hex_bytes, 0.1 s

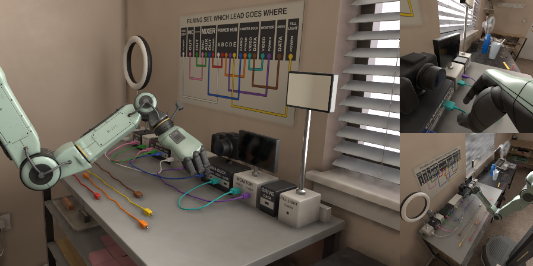R 13 348 1024, 37 88 29, 59 3 -81, 10, tips 19 35 149, 21 78 150, 8 50 87, -13 49 79. Base. Camera 1217, 1 22 98, 100 -3 0

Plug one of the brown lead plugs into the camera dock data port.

7B57CF7D084477474FE8380080080080080080080180B814800800800800800800
